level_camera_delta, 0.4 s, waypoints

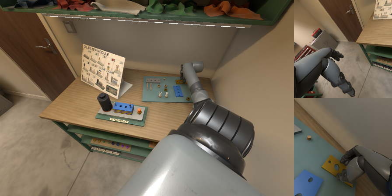R 305 592 735, -1 100 1, 1 -1 100, 36, tips 17 21 124, 26 72 125, 6 75 125, -13 40 64. L -548 369 47, 0 100 0, 74 0 -67, 96, tips 17 13 122, 29 -106 123, 6 -107 125, -18 -107 121. Base. Head -48 48. Camera 623, 0 74 67, 100 0 0

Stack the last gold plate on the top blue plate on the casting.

R500498500500500500486t501513498i499491498m500494499r500500495 L500500501 B500500500 E502500
